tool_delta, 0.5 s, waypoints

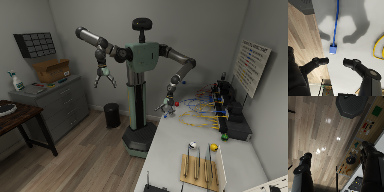R -308 418 985, 0 100 0, 99 0 11, 126, tips 0 -75 145, 23 74 147, 0 74 147, -23 74 147. L 190 719 1022, -15 96 -23, 91 4 -41, 32, tips 0 26 129, 23 -102 129, 0 -24 130, -23 -102 130. Base. Camera 764, -1 46 89, 100 2 0

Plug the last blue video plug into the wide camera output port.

R500500500i500500500m500500500r500500500 L521488545501500504500t500500500i500501501m500500500r500500500 B500500500
